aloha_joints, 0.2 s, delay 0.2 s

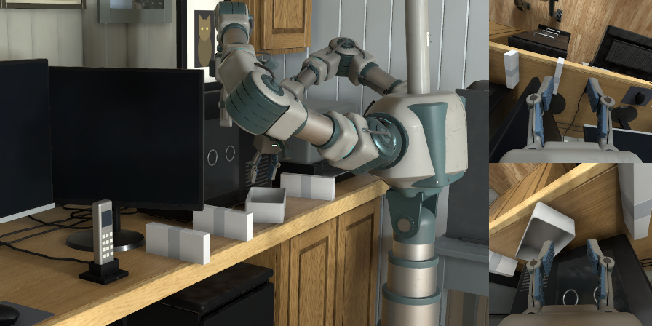R joints 124 14 -113 112 94 -77 120, 455 -24 969, 31 -16 -94, 45 89 0, 50. L joints 154 70 -107 117 -53 115 -116, 316 343 1177, -1 0 -100, -20 98 0, 50. Torso joints 302. Base. Camera -610 1755 1405, 52 -83 -19, -84 -54 1
[2.683, 1.229, -1.865, 2.044, -0.929, 2.009, -2.025, 0.53, 2.170, 0.243, -1.965, 1.950, 1.639, -1.335, 2.092, 0.52, 0.302, 0.000, 0.000, 0.000]

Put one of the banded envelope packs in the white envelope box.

[2.669, 1.216, -1.871, 2.027, -0.943, 2.002, -2.038, 0.53, 2.159, 0.241, -1.970, 1.928, 1.639, -1.332, 2.073, 0.52, 0.302, -0.043, 0.000, -0.002]
